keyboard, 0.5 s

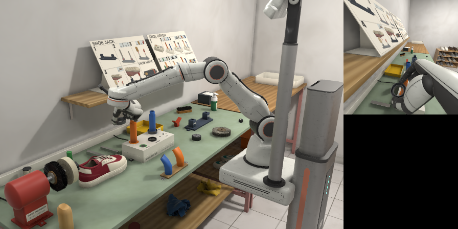R -252 539 1502, -39 81 44, 61 -13 78, 30, tips 23 30 177, 21 98 178, 9 64 89, -14 60 80, -31 59 72. Base. Camera 762, 0 32 95, 100 0 0

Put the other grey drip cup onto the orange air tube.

> d87 r18 w46 k2 e5 j3 x15
